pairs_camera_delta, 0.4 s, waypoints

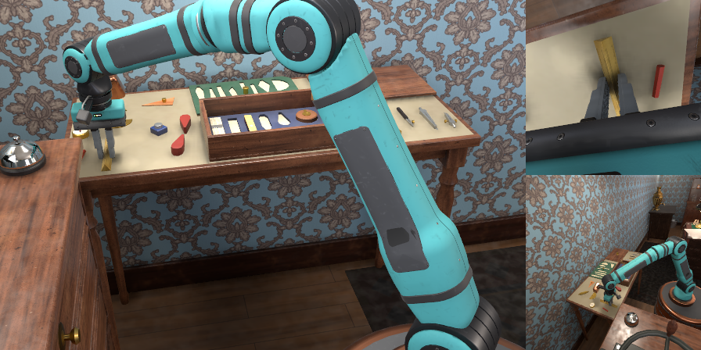R -361 -52 1356, 2 84 53, -99 10 -13, 14. Camera 688, -2 -85 -53

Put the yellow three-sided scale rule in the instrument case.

position x=+17 y=+8 z=-11 grip=-11
